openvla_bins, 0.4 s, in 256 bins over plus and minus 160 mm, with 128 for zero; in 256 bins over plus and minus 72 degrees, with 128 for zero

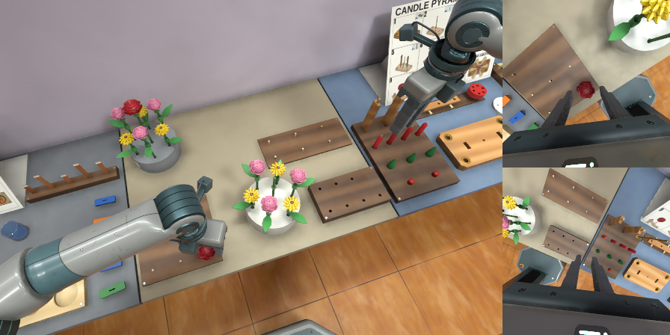R 342 -97 668, 2 48 88, 82 -51 26, 26. L -114 197 724, 2 49 87, 99 14 -10, 67. Base. Camera 793, -2 -48 -88

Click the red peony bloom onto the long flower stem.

128 128 128 128 128 128 52 128 136 143 128 128 128 133 128 128 128
